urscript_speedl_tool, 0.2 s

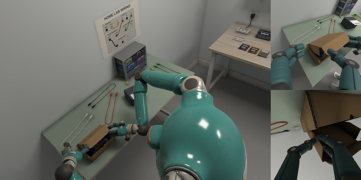R -265 989 695, -94 26 24, -30 -22 -93, 0, tips 0 -6 145, 12 10 146, -12 9 147. L -382 904 532, -11 58 81, 98 -6 18, 62, tips 0 40 145, 12 -39 146, -12 -39 146. Base. Camera 1077, -7 70 71, 100 9 0

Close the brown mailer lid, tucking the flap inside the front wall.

speedl(in_tool([0.000, 0.000, 0.000, 0.00, 0.00, 0.00]), a=5) # right
rq_move(255) # right
set_thumb([0.000, 0.000, 0.000]) # right
set_index([0.000, 0.000, 0.000]) # right
set_middle([0.000, 0.000, 0.000]) # right
speedl(in_tool([0.087, 0.060, 0.049, -0.46, -0.71, 0.52]), a=5) # left
rq_move(129) # left
set_thumb([0.000, 0.000, 0.000]) # left
set_index([0.000, 0.000, 0.000]) # left
set_middle([0.000, 0.000, 0.000]) # left
set_base([0.000, 0.000, 0.00])
